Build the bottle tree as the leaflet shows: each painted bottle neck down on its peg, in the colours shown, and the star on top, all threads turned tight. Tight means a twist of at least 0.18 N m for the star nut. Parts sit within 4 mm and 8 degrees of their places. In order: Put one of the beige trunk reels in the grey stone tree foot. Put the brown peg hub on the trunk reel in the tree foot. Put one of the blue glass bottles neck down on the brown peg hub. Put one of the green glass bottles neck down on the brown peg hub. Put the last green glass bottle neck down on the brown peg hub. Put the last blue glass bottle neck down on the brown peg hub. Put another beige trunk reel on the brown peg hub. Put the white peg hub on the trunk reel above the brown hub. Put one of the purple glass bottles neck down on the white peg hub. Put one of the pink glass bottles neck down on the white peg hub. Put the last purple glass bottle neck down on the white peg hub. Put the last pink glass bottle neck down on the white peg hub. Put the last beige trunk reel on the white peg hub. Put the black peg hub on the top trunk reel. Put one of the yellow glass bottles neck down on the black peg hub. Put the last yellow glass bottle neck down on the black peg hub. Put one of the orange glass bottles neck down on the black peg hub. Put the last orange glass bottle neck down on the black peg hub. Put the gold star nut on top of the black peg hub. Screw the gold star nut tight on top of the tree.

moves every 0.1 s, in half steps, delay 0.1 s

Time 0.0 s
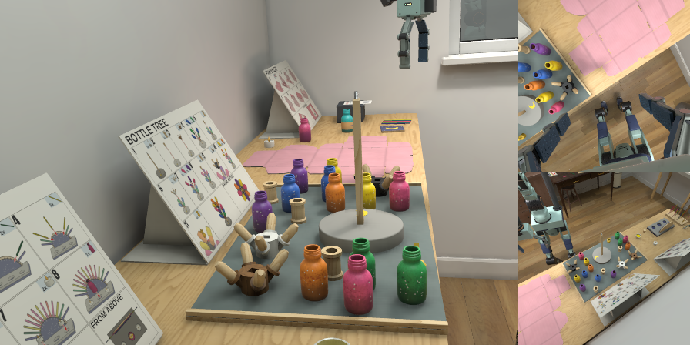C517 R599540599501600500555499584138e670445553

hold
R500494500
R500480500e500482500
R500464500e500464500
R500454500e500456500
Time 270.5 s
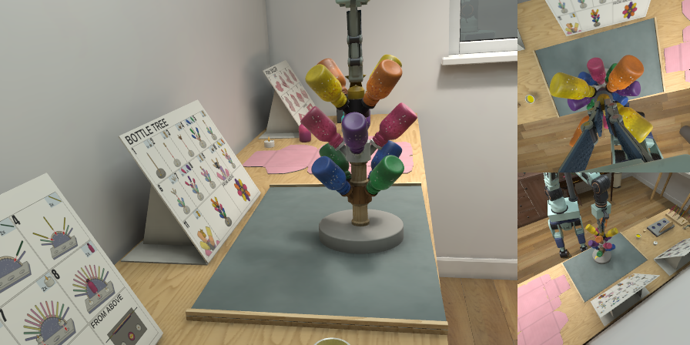C517 R545530504500600501521499598007e630440506

R500508500500504500527
R500504500
R500486500
R500462500
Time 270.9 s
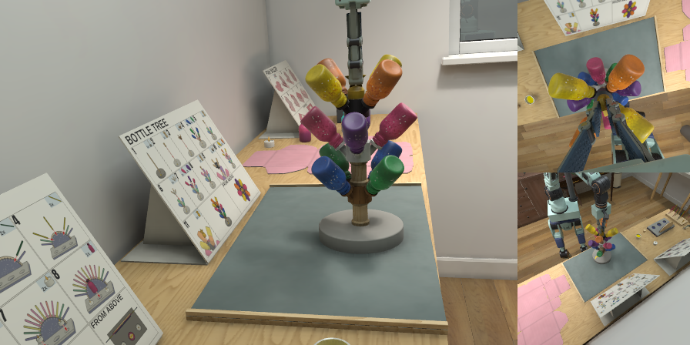C517 R544531504500600501522499598020e630440506

R500430500500502500500
R500402500
R501392498
R500394500
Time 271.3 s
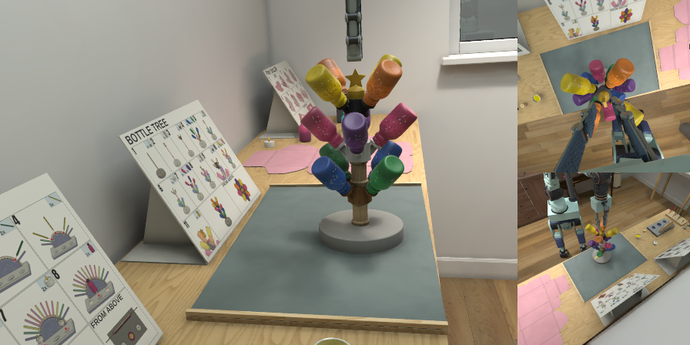C517 R544516504500600501523499597034e632439506

R498422499
R498452499
R500480500
hold
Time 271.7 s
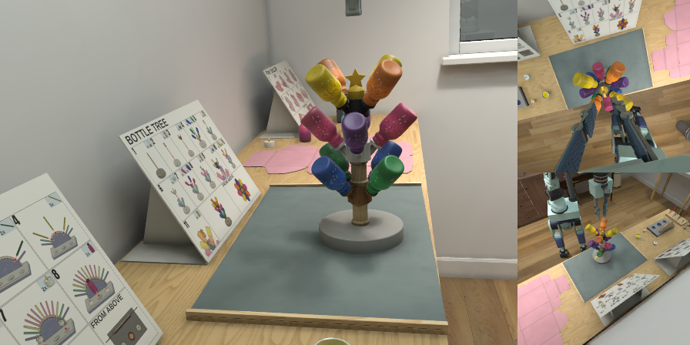C517 R544499504500600501523499597034e631439505

hold
hold
hold
hold
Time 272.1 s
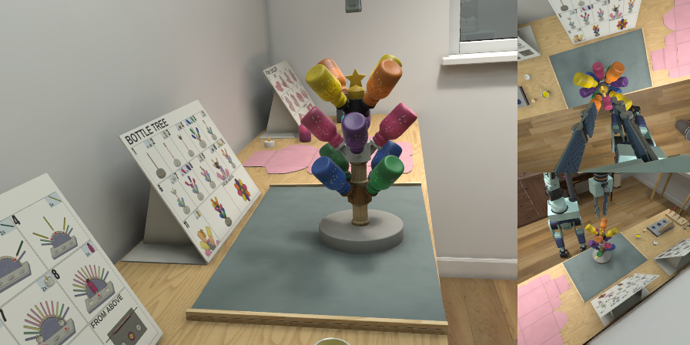C517 R544498504500600501523499597034e631439505

hold
hold
hold
hold
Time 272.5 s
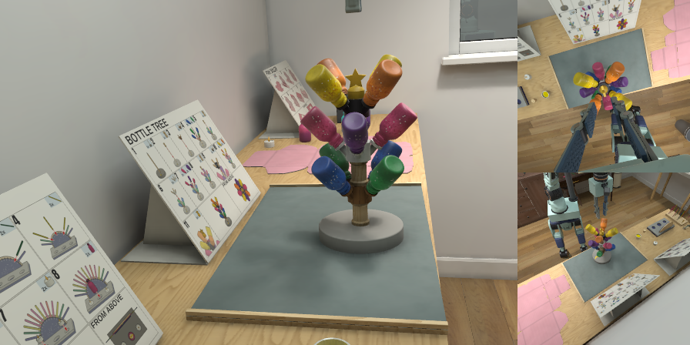C517 R544498504500600501523499597034e631439505

done
